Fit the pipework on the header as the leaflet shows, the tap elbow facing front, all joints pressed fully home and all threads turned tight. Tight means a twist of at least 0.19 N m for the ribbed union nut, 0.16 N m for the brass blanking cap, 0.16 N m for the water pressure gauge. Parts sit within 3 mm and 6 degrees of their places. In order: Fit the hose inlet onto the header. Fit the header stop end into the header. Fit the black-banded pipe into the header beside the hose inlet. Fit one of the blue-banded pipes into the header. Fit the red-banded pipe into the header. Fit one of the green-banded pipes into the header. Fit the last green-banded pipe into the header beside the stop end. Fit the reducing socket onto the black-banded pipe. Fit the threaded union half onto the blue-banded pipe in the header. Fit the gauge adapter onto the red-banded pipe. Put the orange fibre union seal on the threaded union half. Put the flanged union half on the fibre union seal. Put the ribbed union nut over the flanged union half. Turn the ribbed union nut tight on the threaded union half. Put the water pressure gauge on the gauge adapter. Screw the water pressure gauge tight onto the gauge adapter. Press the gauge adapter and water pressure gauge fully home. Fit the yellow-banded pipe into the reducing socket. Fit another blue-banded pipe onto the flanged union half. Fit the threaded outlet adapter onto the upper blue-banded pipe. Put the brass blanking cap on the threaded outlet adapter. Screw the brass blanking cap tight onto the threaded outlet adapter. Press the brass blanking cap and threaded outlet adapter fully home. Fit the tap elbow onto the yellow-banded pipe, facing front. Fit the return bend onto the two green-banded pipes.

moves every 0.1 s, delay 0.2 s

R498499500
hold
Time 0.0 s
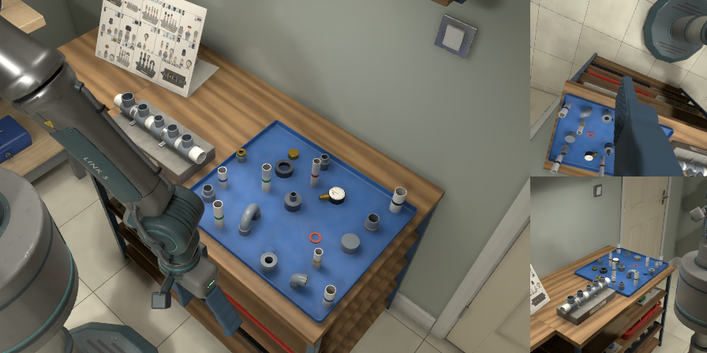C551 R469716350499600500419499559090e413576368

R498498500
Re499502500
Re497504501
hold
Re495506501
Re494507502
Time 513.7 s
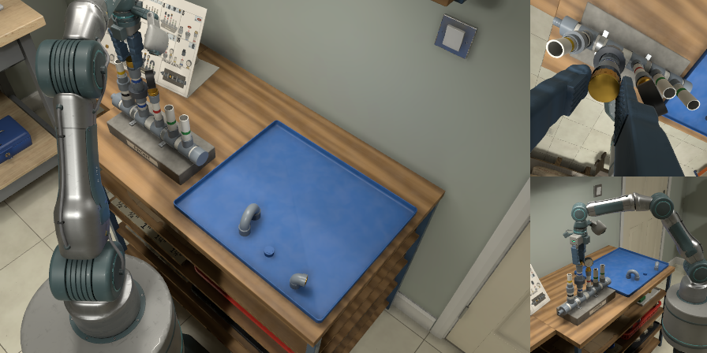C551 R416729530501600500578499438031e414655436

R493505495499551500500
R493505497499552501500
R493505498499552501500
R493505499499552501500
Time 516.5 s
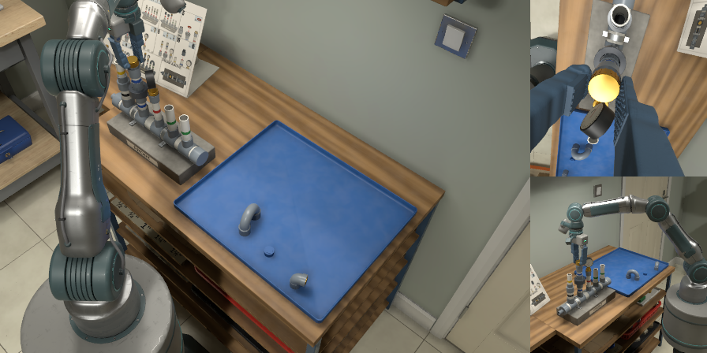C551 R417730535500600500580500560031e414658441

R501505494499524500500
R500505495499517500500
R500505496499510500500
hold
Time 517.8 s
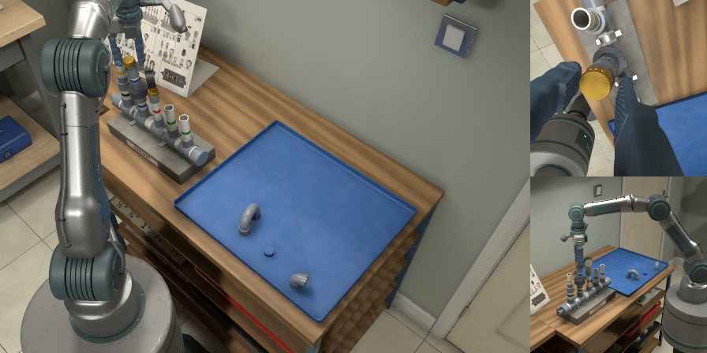C551 R417730534499600499598501518041e414658440

R503496499500495499500
R502497500500488499500
R500498502500478500500
R497498504500468500500
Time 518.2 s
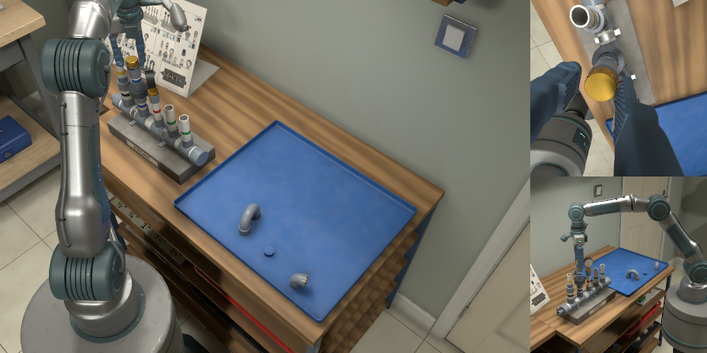C551 R418730534501600499597500525041e414658440

R496498505501458500500
R494499505501449500500
R493499504501443501500
R491499504500440500500
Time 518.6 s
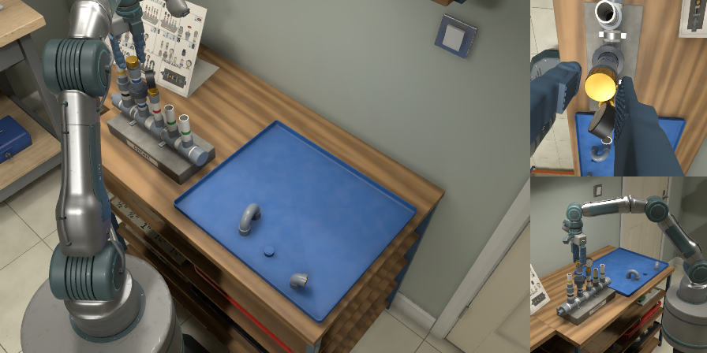C551 R417729536501600499569500572041e414659442

R490499502500440500500
R489498500501440500500
R491498497501440501500
R491498495500440501500
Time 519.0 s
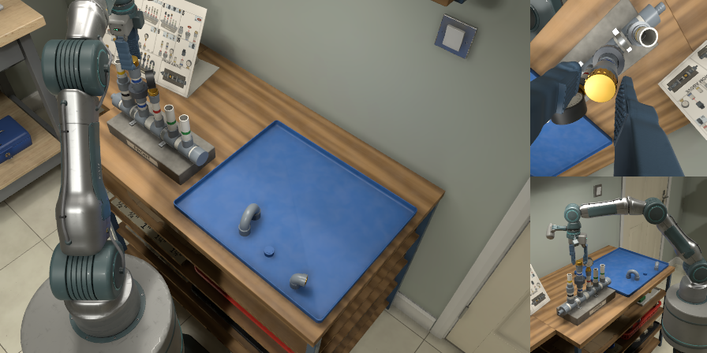C551 R413730538501600499493501600041e412661444

R491498493500441500500
R492499491500441500500
R494498490500440501500
R497499489500440501500
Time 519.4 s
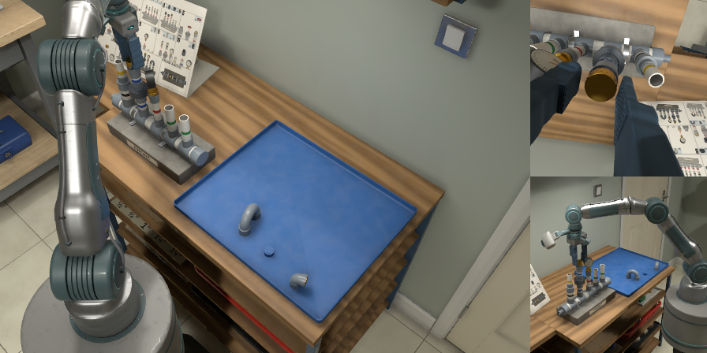C551 R409730536501600499422502562041e411659441

R499499489500440501500
R500498488500441500500
R502498489500441500500
R504498489500440500500
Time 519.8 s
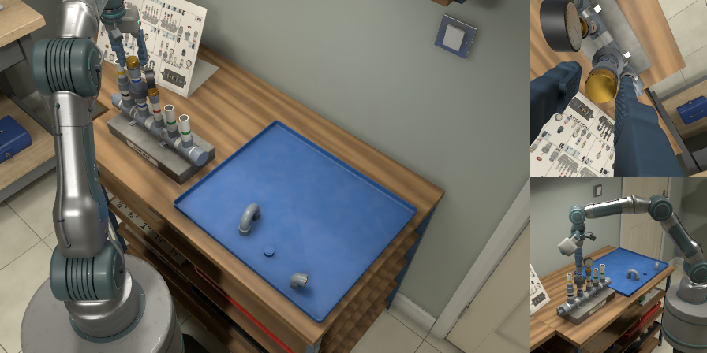C551 R409730532501600500401501483041e411656438

R506499490500440500500
R508499491500440500500
R509498493499441500500
R510499495499441500500
